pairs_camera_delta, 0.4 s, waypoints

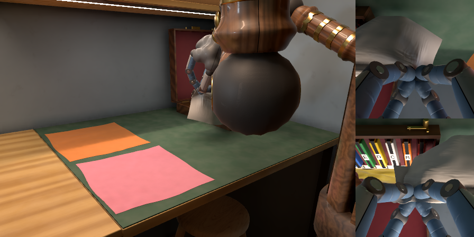R 221 -127 1005, -34 66 67, -92 -39 -7, 9, tips 0 -16 176, 12 -1 175, -1 13 175, -11 1 174. L 77 -99 897, -23 63 74, -24 70 -67, 6, tips 0 15 176, 12 0 175, 0 -11 174, -13 -1 175. Base. Camera 324, 3 -96 -28

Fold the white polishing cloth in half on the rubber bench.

R: position x=+50 y=-5 z=+25 rotation rx=-1.7 ry=+0.3 rz=-1.4 grip=-9 thumb thumb_x=+0 thumb_y=+4 thumb_z=-2 index index_x=-5 index_y=+1 index_z=-3 middle middle_x=+1 middle_y=-7 middle_z=-4 ring ring_x=+2 ring_y=+0 ring_z=-2 | L: position x=+51 y=-4 z=+26 rotation rx=-1.7 ry=+0.7 rz=-1.2 grip=-6 thumb thumb_x=+0 thumb_y=-3 thumb_z=-1 index index_x=-5 index_y=+0 index_z=-3 middle middle_x=+0 middle_y=+4 middle_z=-2 ring ring_x=+5 ring_y=+1 ring_z=-2 | base forward=+0 left=+0 turn_left=+0.0
